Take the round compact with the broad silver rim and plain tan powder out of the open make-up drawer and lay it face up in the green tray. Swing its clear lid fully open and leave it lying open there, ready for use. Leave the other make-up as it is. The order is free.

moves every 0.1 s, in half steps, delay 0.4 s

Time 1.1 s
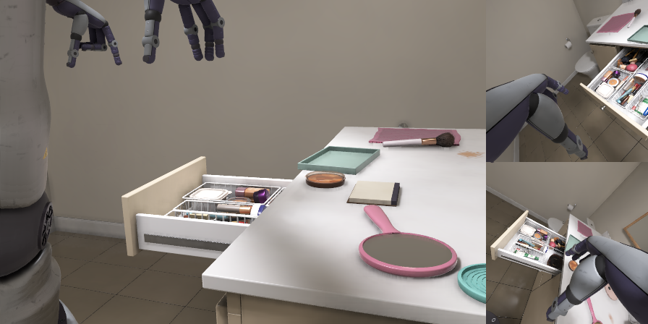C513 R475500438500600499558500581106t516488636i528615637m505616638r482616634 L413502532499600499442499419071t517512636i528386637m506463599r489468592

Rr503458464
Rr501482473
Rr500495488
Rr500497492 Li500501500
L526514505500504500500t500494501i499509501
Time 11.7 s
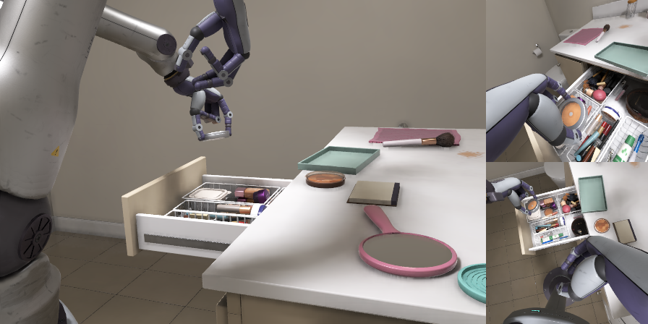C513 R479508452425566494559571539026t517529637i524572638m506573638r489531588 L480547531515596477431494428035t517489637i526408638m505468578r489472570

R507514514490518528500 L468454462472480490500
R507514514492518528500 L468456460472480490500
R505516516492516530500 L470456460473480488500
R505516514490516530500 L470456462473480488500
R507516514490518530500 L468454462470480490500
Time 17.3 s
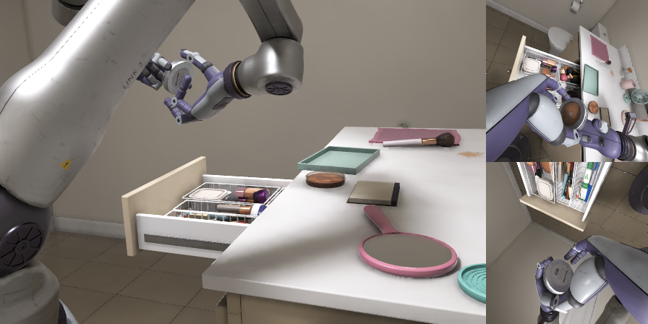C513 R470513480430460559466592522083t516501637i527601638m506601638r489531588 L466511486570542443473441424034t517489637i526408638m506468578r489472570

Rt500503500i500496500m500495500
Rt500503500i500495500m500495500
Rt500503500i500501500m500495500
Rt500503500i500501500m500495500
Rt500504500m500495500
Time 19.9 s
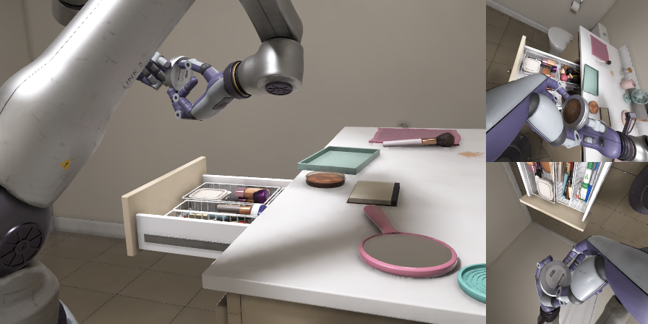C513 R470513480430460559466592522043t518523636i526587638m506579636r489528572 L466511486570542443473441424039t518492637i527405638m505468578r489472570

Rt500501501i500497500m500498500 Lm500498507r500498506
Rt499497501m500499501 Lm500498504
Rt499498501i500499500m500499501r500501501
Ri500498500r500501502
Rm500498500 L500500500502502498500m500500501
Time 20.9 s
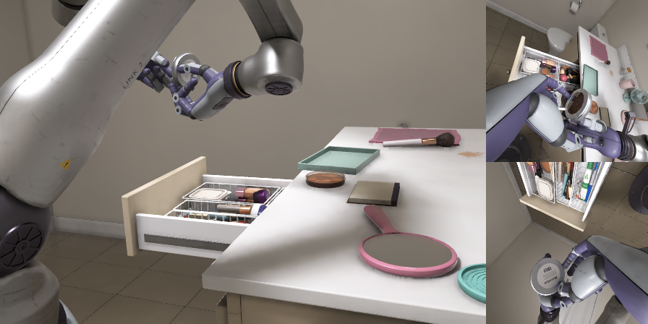C513 R470513480430460559466592522023t517531636i525575637m505567637r489529572 L466511486570542443471443423052t516499637i527398638m505464598r489469588

Rt500501501i500498501m500498501 L500500502521510481500
Rt500502501i500497501m500497501 L500502502521510483500
Rt500503500i500495500m500496500
Rt500504500i499494500m500496500
Rt499504500i499494500m500495500
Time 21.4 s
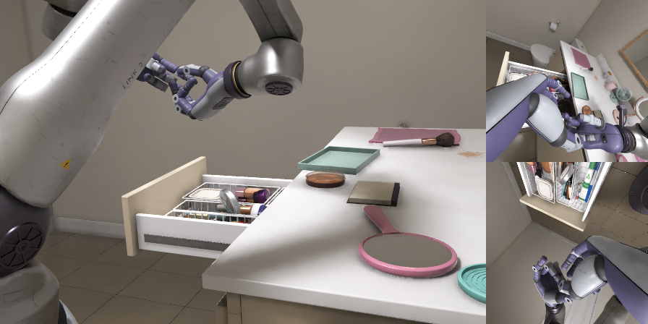C513 R470513480430460559466592522017t517534636i524572638m505564637r489529580 L466511486572540444455465418052t516499637i527398638m506464599r489469588

Rt499504500i499494500
Rt500504500i499494500m500497500
Rt500504500i499494500 L500500500502500498500
Rt500504500i499494499 L500500500508504492500
Rt500504500 L500500500513508489500
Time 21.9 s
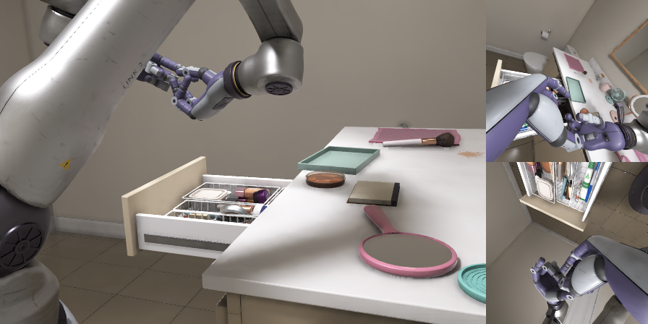C513 R470513480430460559466592522006t517539637i524565638m506558638r489530588 L466511486573540444451474417052t516499637i527398638m505464599r489469588

Rt500501500i500499500 L500500500515508485500
Rt501505498i500497499m500497499r500500499 L500498502515508485500
Rt501510496i499494498m500495498r500499495 L500498502511506491500
Rt501513495i499492497m500494497
Rt500504499i500496499m500498499r500499495 L500500500
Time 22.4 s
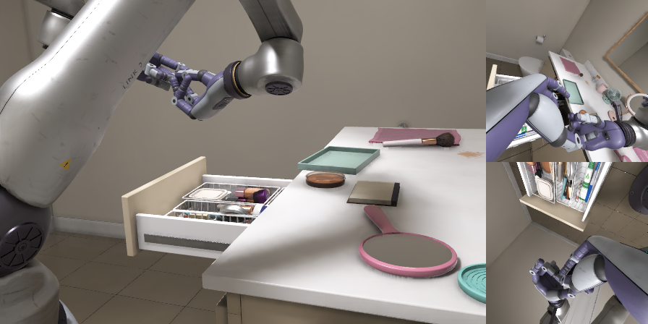C513 R470513480430460559466592522000t516544637i523557638m506556638r489530588 L466511486573540444446482417052t516499637i527398638m506464599r489469588

Rt500502500i500498499m500501500r500499495
R504502496m500501500r500499495 L500500504502500500500t500498500i500502500
R525514477496502498500r500499495 L495492524510508501500t500496500i500503500m500500499
R550524457492506496500m500499500r500500498 L492486544520516501500t500491501i499507501m500501496r500501497
R559520453486508493500 L495498546526518501500t500498500i500501500m500499500r500500501
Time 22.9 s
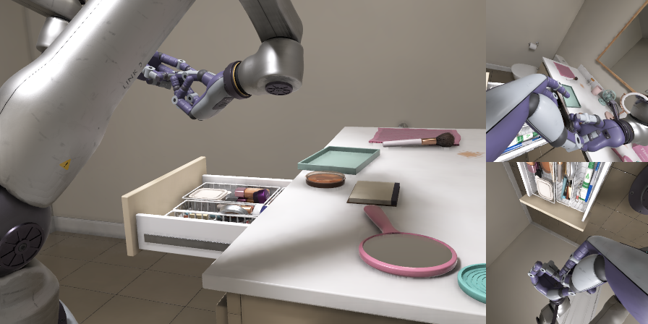C513 R470513480430460559466592522000t516545636i523556638m505554637r489529582 L466511486573539444443490418052t516499637i527398638m506464599r489469588

R554508459482510493500 L502514536528520500500t500502500m500500501
R548492465479512489500r500500501 L509526525528522500500
R546482468473514486500i500497499 L513532519528522500500t500502500m500500501
R544476472471516486500 L515534517528520502500
R541476474471516486500 L515534517528520502500
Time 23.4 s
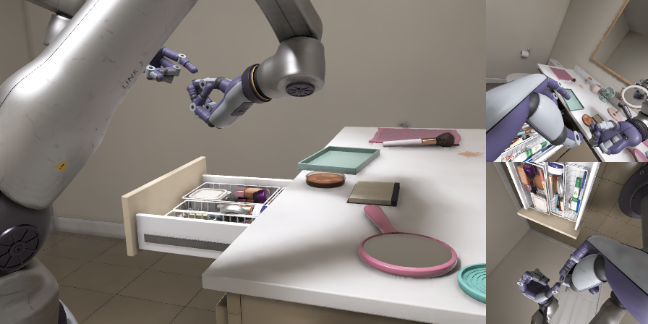C513 R480517472432468566471594516000t516545637i523557638m506555637r489529577 L465511494567548443434502425044t516494637i527403639m505464597r489470587

R543474476473518486500 L515534517528522500500
R543474476473518486500 L515536517528520500500
R543474474471516486500 L515536515528520502500
R539474478473516486500 L513534515528522502500
R525484487484510491500 L515536517528522500500
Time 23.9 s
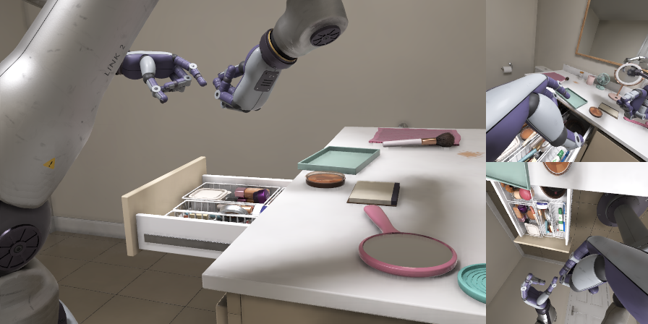C513 R493513464440494579484599495000t516545637i523557638m505555638r489528578 L468520500554563445420520444048t516497637i527401638m506464599r489470588

L513534515528520500500
L515536515528520502500
L515534515528522502500
R500500500 L515536515528522500500
L513536513528520500500
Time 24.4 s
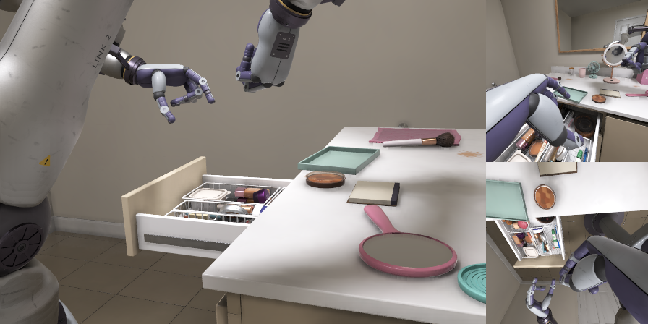C513 R503508460451517585493597476000t516545637i523557638m505555637r489528578 L471530505544577454411531468048t516497637i527401638m506464599r489470589

L513536515530520502500
L513534515530522502500
L513538513528522500500
L515540513528522500500
L515542513528520502500
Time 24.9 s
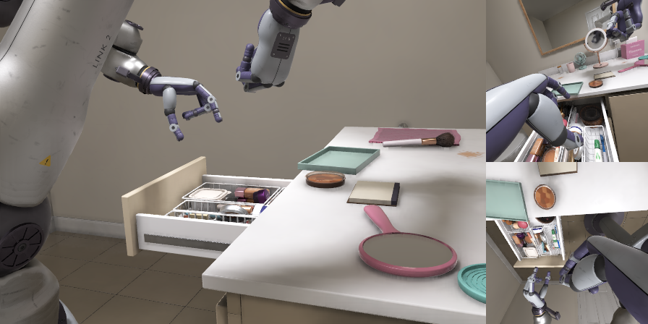C513 R503508460450517585492597476000t516545637i523557638m505555637r489528578 L475541509535588468407536496048t516497637i527401638m506464599r489470589

L515546511528520502500
L516548509528520500500
L516550507526518499500
L518556507516512501500
L520564507
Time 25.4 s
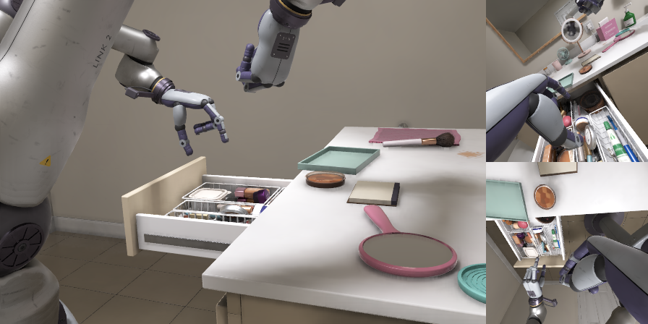C513 R503508460450517585492597476000t516545637i523557638m505555637r489528578 L478552513529595487409532525048t516497637i527401638m505464599r489470589

L522572505
L524580499
L524582497
L524580499
L514548499
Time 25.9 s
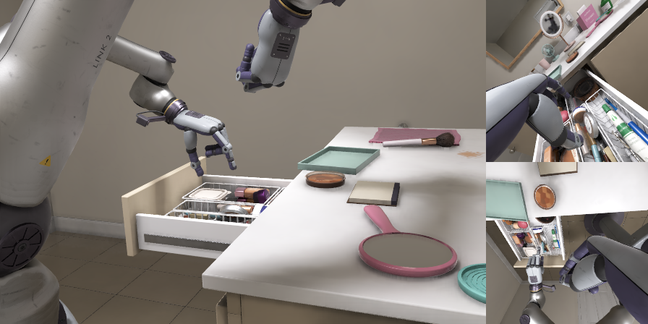C513 R503508460450517585492597476000t516545637i523557638m505555637r489528578 L483568516528596498412526540048t516497637i527401638m505464599r489470589

hold
hold
L500500500
hold
Rt500496501i500506502m500498499
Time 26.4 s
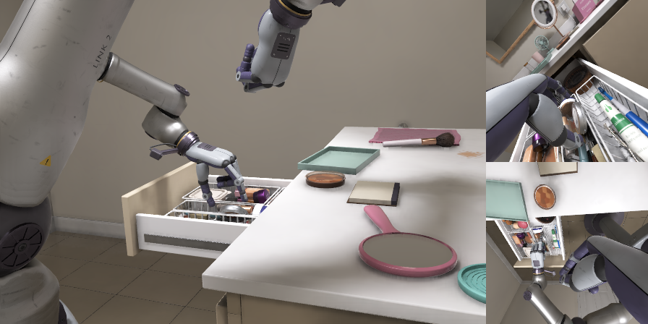C513 R503508460450517585492597476000t516545637i523557638m505555637r489528578 L488585515528596497412527540048t516497637i527401638m506464599r489470589

Rt500481503i502521504m500490489r500501502
Rt499463503i504538504m500485478r500501505
Rt500456500i504548498m500485468r500502508
Rt501464497i504537496m500491472r500502508
Rt501475496
hold
Rr500500501
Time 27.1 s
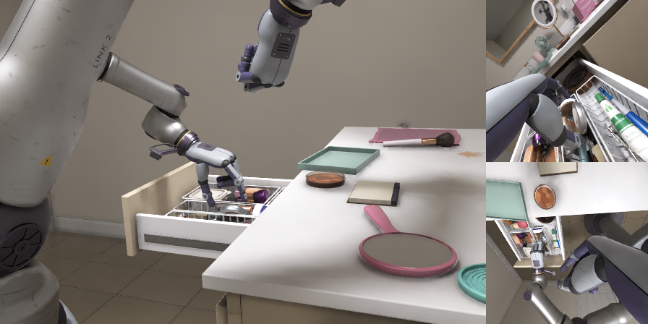C513 R503508460450517585492597476017t516528640i525577642m506545627r489529580 L488585516528596498412527540048t516497637i527401638m505464599r489470589

Rm500500499 L500502500
Ri500501500 L506512502
L512522503
L512526501
L510522501
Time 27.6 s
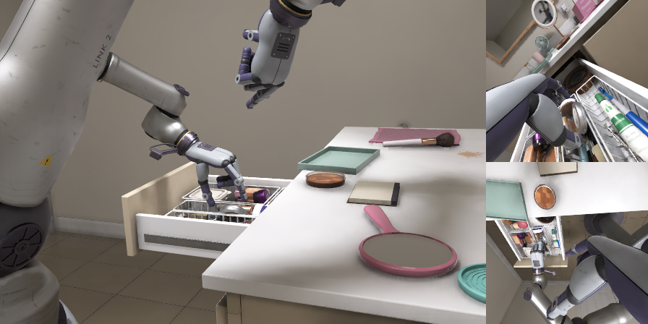C513 R503508460450517585492597476070t517488636i528614638m505536599r489531588 L488585516528596498412527540048t516497637i527401638m505464599r489470589

L508522500
L506520500
L504512500
hold
hold
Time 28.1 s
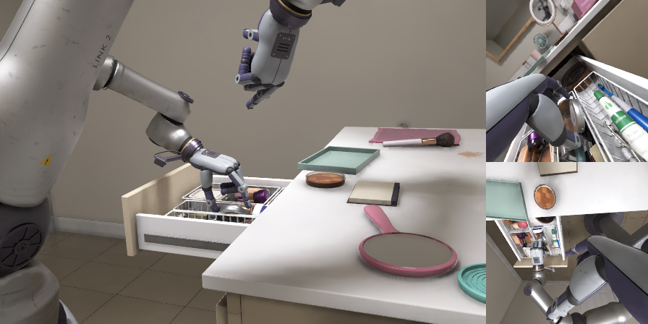C513 R503508460450517585492597476071t517488636i528614637m505536599r489531588 L491590516528596497412527540048t516497637i527401638m505464599r489470589

hold
L500504498t501501500
Li500501500
L498504498
hold
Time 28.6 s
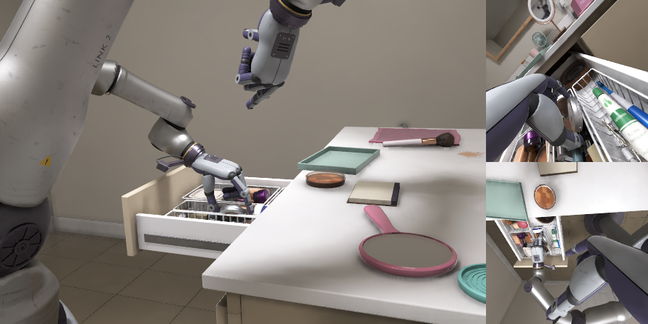C513 R503508460450517585492597476071t517488636i528614637m506536599r489531588 L491593516528596498412527540048t516497637i527400638m506464599r489470589

hold
Lt501503500
Lt501499500i500503500
Lt501497500i500505500
hold
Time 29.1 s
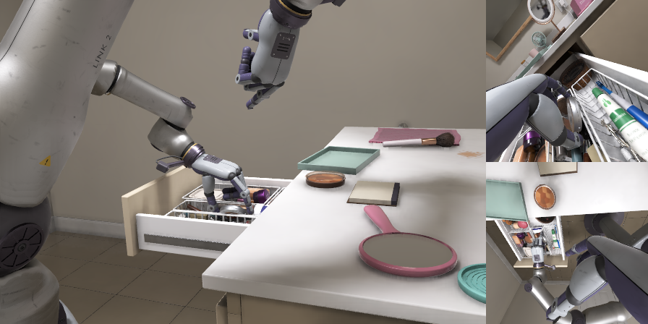C513 R503508460450517585492597476071t517488636i528614637m506536599r489531588 L491593516528596498412527540047t516496637i527401638m506464599r489470589

Lt500497500i499505500
Lt500496500i500505500
Li500505500
Lt500497500i500501500
Lt500501500i500501500
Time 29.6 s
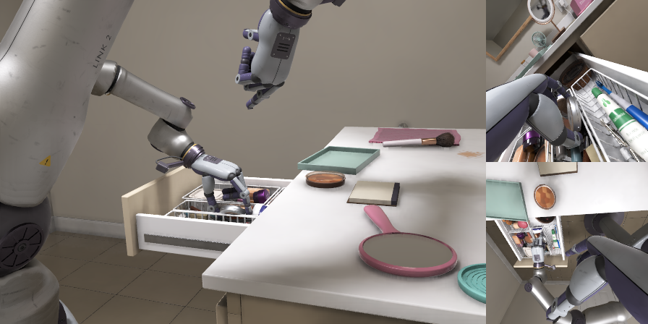C513 R503508460450517585492597476071t517488636i528614637m505536599r489531588 L491593516528596498412527540043t517493637i527404638m505464599r489470589

Lt500496500i499506500m500501498r500500498
Lt501491500i499512500m500502495r500502495
Lt501487499i499515499
Li499513499m500502495r500501495
Lt501486499i499514499m500502495r500501495
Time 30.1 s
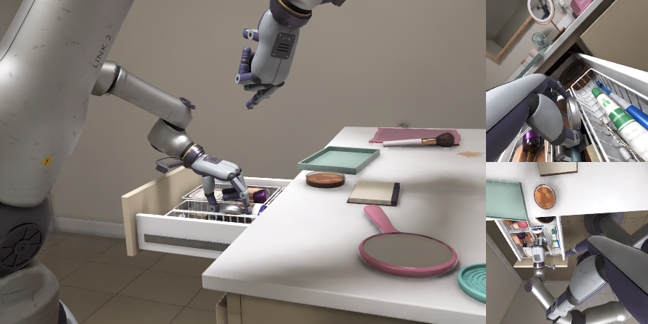C513 R503508460450517585492597476071t517488636i528614637m506536599r489531588 L491593515528596498412527540040t516491637i526406638m505464599r489470588

Lm500502495r500501495
Lt502487499m500502495r500501495
Lm500501495r500501495
L500494500m500501495r500501495
L498484500m500501495r500501495
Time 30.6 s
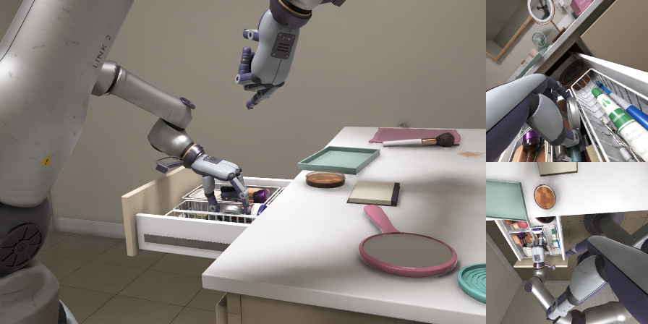C513 R503508460450517585492597476071t517488636i528614637m505536599r489531588 L491593515528596497412527540036t515489637i526409638m506467591r489471581

L498474500m500501495r500500496
L496468500
L494458500m500500497r500499498
L492448502
L492446502m500499498
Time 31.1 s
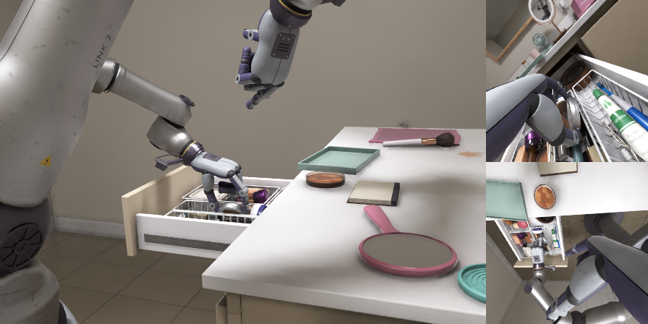C513 R503508460450517585492597476071t517488636i528614637m506536599r489531588 L491591515528596498412527540035t515490637i526409638m506469583r489473573

L494452500
L496470500
L498488500
hold
hold
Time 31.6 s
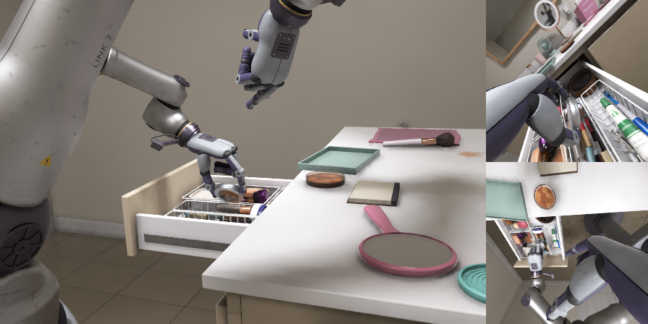C513 R503508460450517585492597476071t517488636i528614637m506536599r489531588 L489579516528596498412527540035t516490637i526409638m505469579r489472571

hold
hold
L500502500
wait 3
Rt500509501i500495501 L492464502488490493500
Ri499489501 L486430501479482489500
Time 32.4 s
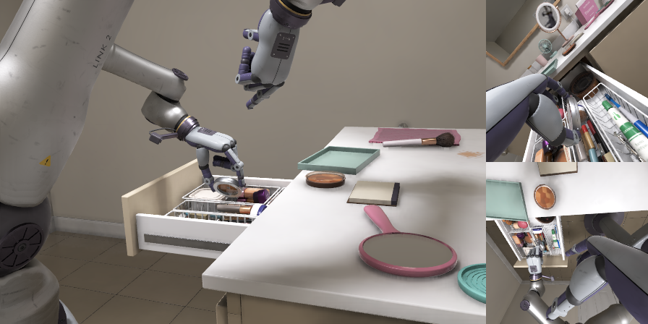C513 R503508460450517585492597476071t517488636i528614637m505536599r489531588 L489576516528596498412527540035t516490637i526409638m505468579r489472571

Ri499488501 L482416499477478487500
Rt500505500i500496500 L486424493477478487500t503486500
Rt500504500i500497499 L486426491475478487500
Ri500499500m500500499r500500499 L489432485475480487500
Rt500508501i500493501m500499496r500499496 L491436479475480485500
Rt500502500i500499500m500500499r500499500 L493440476475480485500
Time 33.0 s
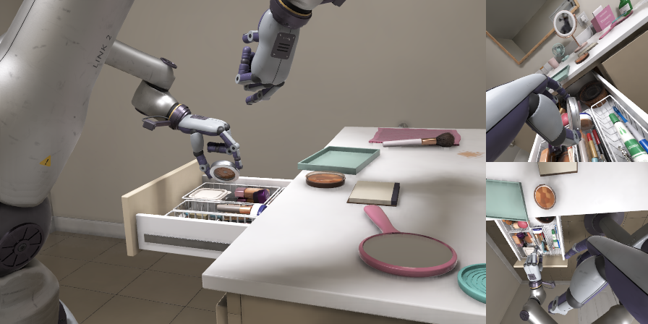C513 R503508460450517585492597476057t517497637i527604639m505536599r489531588 L487564515535593490411537526035t516490637i526409638m505468579r489472571

Rt500499500m500500501r500500501 L493440476475478487500
L493444476477478487500
L494442472477480487500
L494444472475480487500
L494444472475480487500
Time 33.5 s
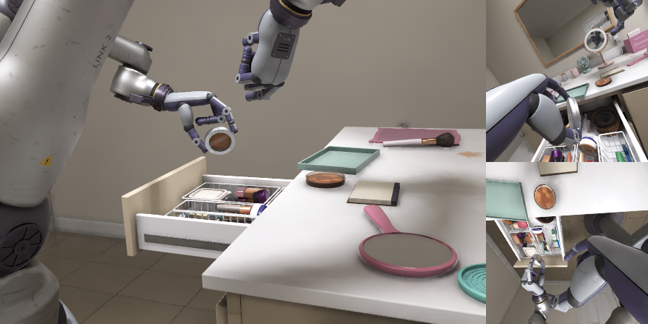C513 R503508460450517585492597476047t517504637i527599639m505536596r489530586 L485545510551583478414551497035t516490637i526409638m505468579r489472571

R498500504 L493444474475478487500
R489504519502500496500 L496442472477480485500
R480508537504500492500 L496444470477480485500
R474510545504500492500 L500452466479482489500
R474510545504498492500 L508462460484488491500
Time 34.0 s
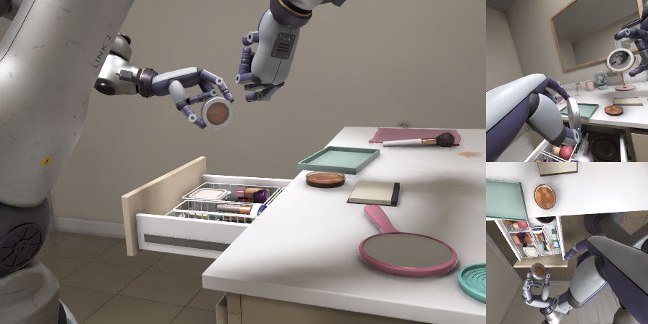C513 R503508460450517585492597476051t517501637i527601638m506536598r489531588 L484529503565571473425557468035t516490637i526409638m505468579r489472571

R474510545505498490500 L518474455492494494500
R478508541505500490500 L525484453
R487504525 L518492469
R496502508 L507498488
hold
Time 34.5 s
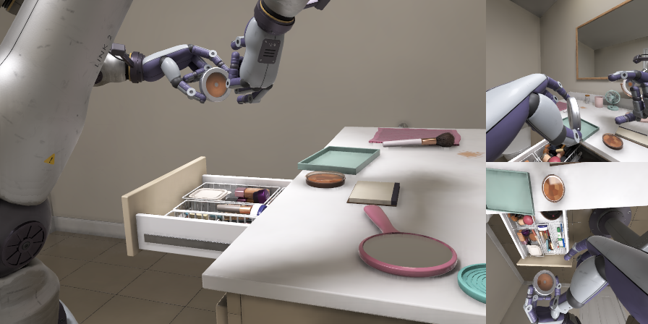C513 R498510469450517585498598480051t517501637i527601638m505536598r489531588 L484515494577557473439557445035t516490637i526409638m505468579r489472571

L500500500
R500502502502498500500
R495508514512496507500
R493514524517494511500
R493512524514496507500
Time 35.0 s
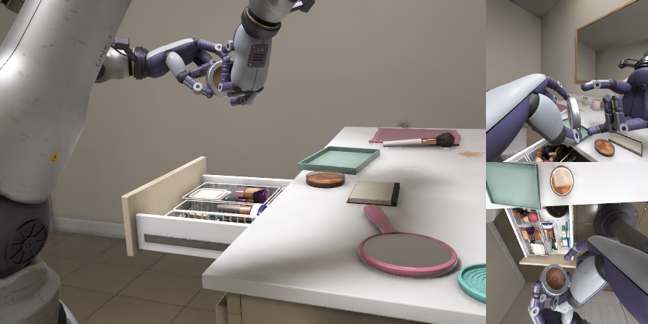C513 R494511475451517585503598482051t517501637i527601638m506536598r489531588 L488513487578556473440557444035t516490637i526409638m506468579r489472571

R489506521
R487502519
R489502517
R493500512
hold
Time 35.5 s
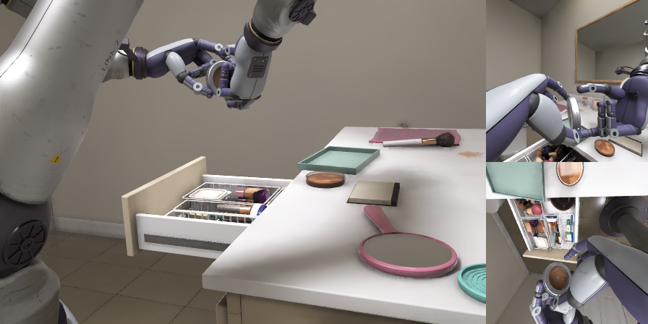C513 R493513478448507585498600491051t517501637i527601638m506536598r489531588 L488513487578556473440557444035t516490637i526409638m505468579r489472571

hold
hold
hold
hold
hold
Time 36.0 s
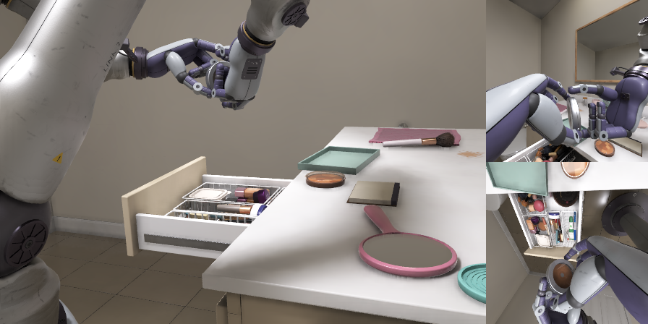C513 R491513482448507585498600491051t517501637i527601638m505536598r489531588 L488513487578556473440557444035t516490637i526409638m506468579r489472571

Rt500504500i500495500 Lt501486499
hold
Rt500504500
Rt500504500i500495500
Rt500504500i500495500
Rt500504500i500495500
Rt500504500i500495500
Rt500504500i500501500
Rt500499500i500499500
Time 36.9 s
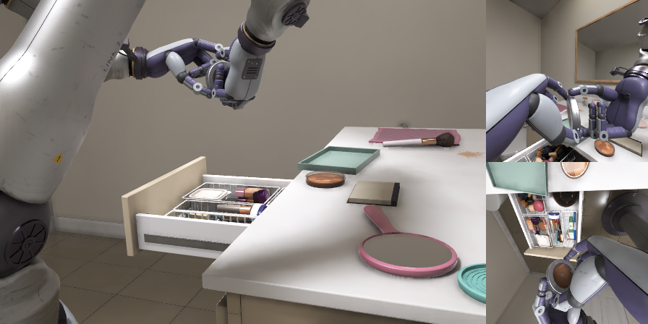C513 R491513482448507585498600491043t517506637i526595638m506536598r489531588 L488513487578556473440557444035t516490637i526409638m505468579r489472571

Rt500504500i500494500m500500499r500500499
Rt500509500i499488499m500498495r500498495
Rt500513500i499486499
Rm500498495r500499495
Rt501514499i499486499m500498495r500499495
Rm500498495r500499495
Rt501513499m500498495r500499495
Rm500499495r500499495
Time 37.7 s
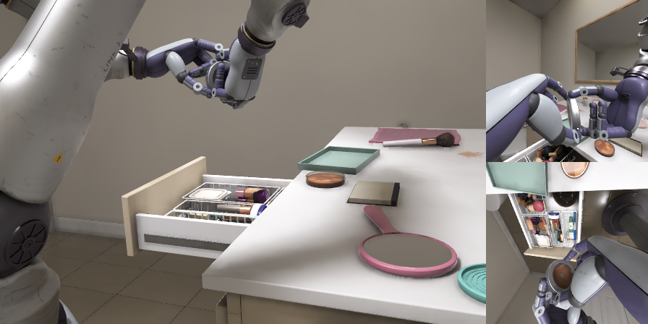C513 R491514482448507585498600491037t516509637i526591638m505535595r489529584 L488513487578556473440557444035t515489637i526409638m506468579r489472571

Rm500499495r500499495 Lt501493500i499507500
Rm500499495r500499495 Lt500501500i500501500
Rm500499495r500500496 Li500499500
Lt500502500i500498500
Rm500500497r500501498 Lt500502500i500498500
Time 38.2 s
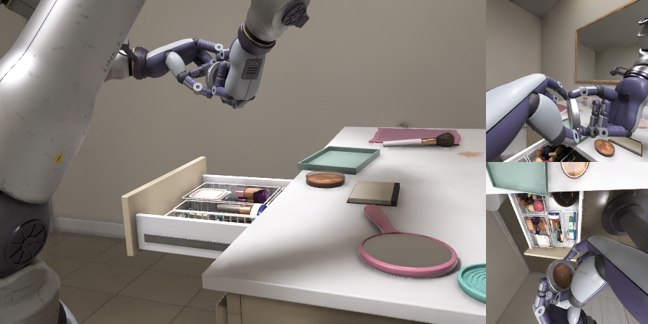C513 R491514482448507585498600491035t516510637i526591638m505532587r489528577 L488513487578556473440557444035t515489637i526409638m505468579r489472571

Lt500502500i500497500
Rt502513499m500501498 Lt501505500i501495500m500499508r500500507
Lm500498510r500499510
Lm500498510r500499512
Lm500497510r500498510
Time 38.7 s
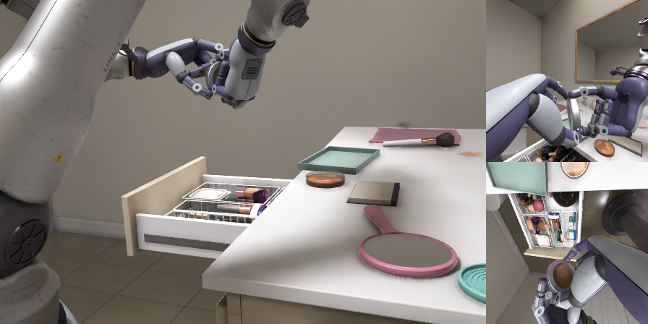C513 R491514482448507585498600491034t516510637i526591638m506531580r489528571 L488513487578556473440557444039t515492637i526406638m505468579r489472571

Lm500497509r500498507
Lm500498508r500498504
Lr500499502
hold
Lr500500501
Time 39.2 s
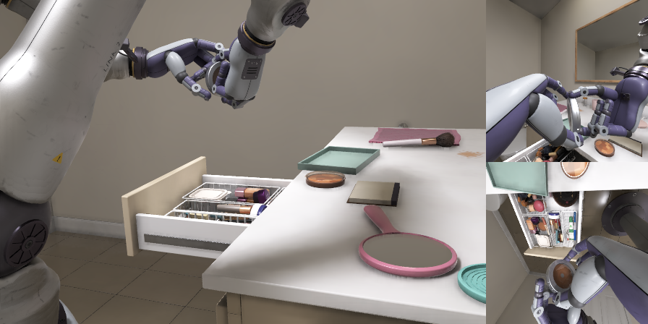C513 R491514482448507585498600491035t516510637i526591638m505532579r489528571 L488513487578556473440557444047t516497637i527402638m506465592r489471585

L490494505
L471482516
L461476524
L463480522
R502500500502498494500 L471490518492502500500
R502500500509492482500 L481500515480506495500
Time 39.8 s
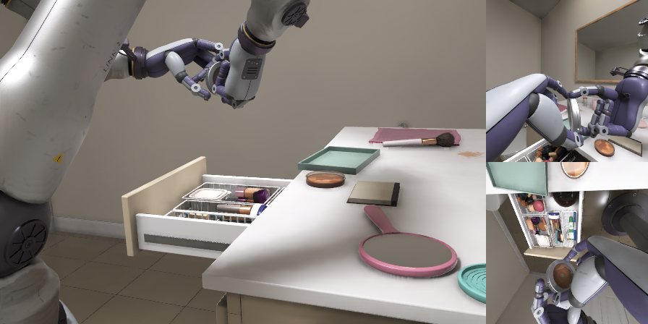C513 R491514482448507585498600491035t516510637i526591638m505532579r489528571 L487512487578556473440557444048t516497637i527401638m506464598r489469588

R502500502513488475500 L489508515474508491500
R500500504516488473500t503513499 L493510514471510488500
R500500504516488473500 L495512512469510488500
R502500502516488471500 L495514512471510488500
R502500502516488471500 L497514512471508488500
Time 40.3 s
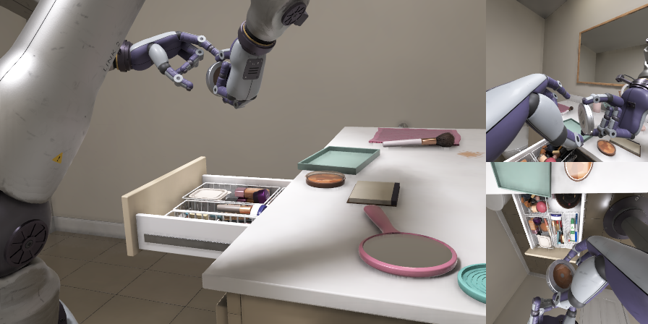C513 R491514482446507584504600494035t516510637i526591638m505532579r489528571 L479508492579553468440554441048t516497637i527401638m505464598r489469588

R502500502516488473500 L497516510469510488500
R500500502516488473500 L497516510471510488500
R502500502516488471500 L499516510471510488500
R502498502516488471500 L499516510469508488500
R502500502514488473500 L500518508469510488500
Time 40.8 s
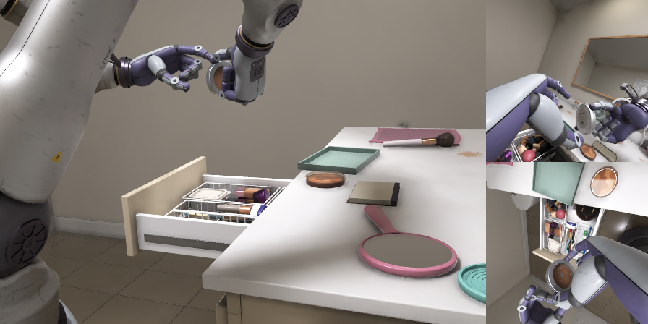C513 R491514483438511578530595511035t517510637i526591638m506532579r489528571 L477511495580532449440543433048t516497637i527401638m505464598r489469588

R500498502516488473500 L500518508471510486500
R500498504516488473500 L500518508471510488500
R502500502511492479500 L500516508471510488500
R500500500505496490500 L500516508469508488500
L500514506476506491500
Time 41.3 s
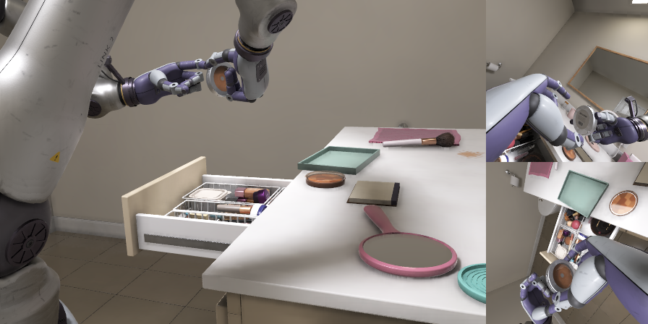C513 R491514483433517572551581529035t517510637i526591638m506532579r489528571 L476514497577506436438529428048t516497637i527401638m506464598r489469588

L500506502490504495500
hold
L500500500500500500500
hold
Lt500501500i500499500m500499501
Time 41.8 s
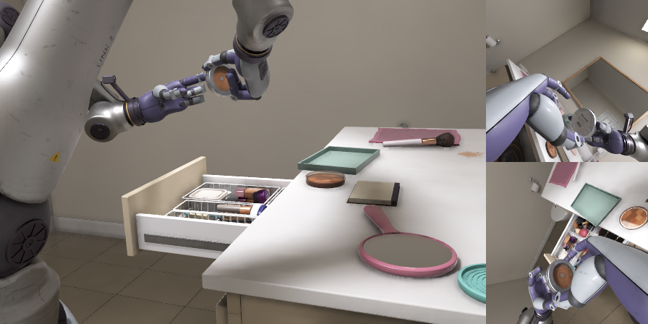C513 R491514483431521569560570539035t517510637i526591638m505532579r489528571 L476517499571480432434517426048t516497637i527401638m505464598r489469588

Lt500504500i501495500m500492511
Lt500509500i501489500m500475528
Lt500513499i501489500m500446537
Lt501511498i501489498m500437527
Lm500454512
Lm500469501
Li500498500
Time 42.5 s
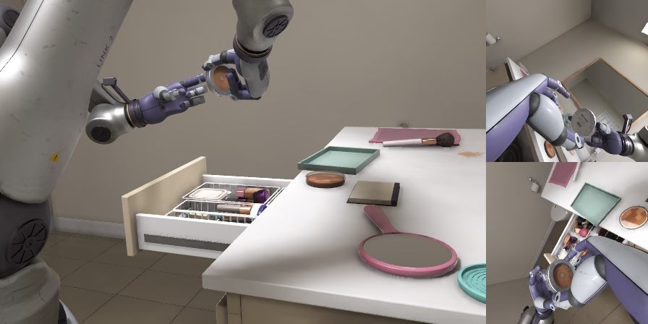C513 R491514483431521569560570539035t517510637i526591638m505532579r489528571 L476517499570479432434517427059t516501637i527396639m505456611r489469588

Lt500501500
hold
hold
hold
hold
